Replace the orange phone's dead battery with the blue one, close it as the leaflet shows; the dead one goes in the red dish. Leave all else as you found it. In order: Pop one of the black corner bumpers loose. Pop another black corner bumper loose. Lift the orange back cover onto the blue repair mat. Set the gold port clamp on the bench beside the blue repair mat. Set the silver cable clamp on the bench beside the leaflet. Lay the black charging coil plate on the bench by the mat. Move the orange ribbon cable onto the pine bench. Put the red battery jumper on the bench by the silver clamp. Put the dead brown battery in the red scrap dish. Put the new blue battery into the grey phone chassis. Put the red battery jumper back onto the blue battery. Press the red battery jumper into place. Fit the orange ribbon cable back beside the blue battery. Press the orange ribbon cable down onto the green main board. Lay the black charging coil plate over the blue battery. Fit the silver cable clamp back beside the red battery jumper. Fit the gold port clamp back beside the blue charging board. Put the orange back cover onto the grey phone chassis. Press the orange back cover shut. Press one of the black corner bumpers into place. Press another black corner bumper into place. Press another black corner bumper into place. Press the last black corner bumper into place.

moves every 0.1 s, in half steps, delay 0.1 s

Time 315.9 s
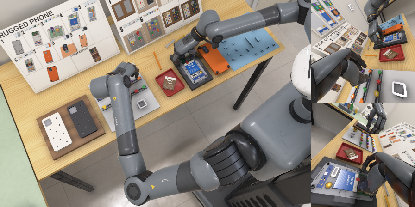C568 R525777411500599489404497474006t517530607i525562609m506544575r487540567e635710424 L473759380513598515463519409021t517472623i525434625m506435625r486434621e487734271

R479482502521502496500
R452486507517506496500
R426496515507510500500
R411500520503512501500
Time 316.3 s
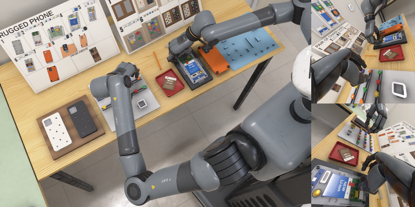C568 R518774412502600499403502477006t517530607i525562609m506544575r487540567e630709425 L474759380513598515463519409021t517472623i525434625m506435625r486434621e487734271

R408500520503512501500
R417504516501512502500
R435510514501510502500
R462518508
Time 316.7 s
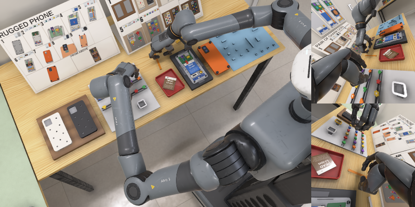C568 R497775417503600499401502486006t517530607i525562609m506544575r487540567e609713420 L473759380513598515463519409021t517472623i525434625m506435625r486434621e487734271

R488528503
R501534502
R503532501e498508497
R500520500
